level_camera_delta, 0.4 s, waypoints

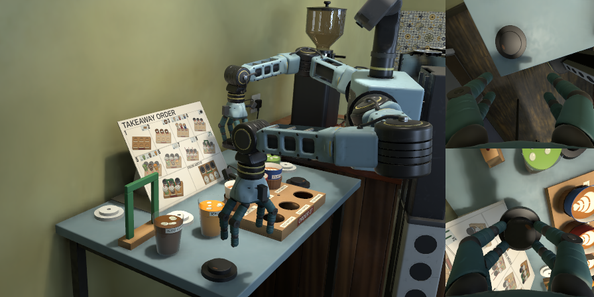R 54 445 1540, -1 100 1, 61 2 -79, 41, tips 19 -28 131, 19 29 131, -19 28 131, -19 -26 130. L 73 482 929, 0 100 0, 79 0 61, 85, tips 19 51 131, 19 -50 131, -19 -51 131, -19 50 131. Base. Camera 612, 1 30 95, 100 -4 0

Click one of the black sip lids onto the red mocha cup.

R550507352499549500485t500505499i500492498m500495499r500506500 L500500500500500500501t500501500i500500500m500499500r500501500
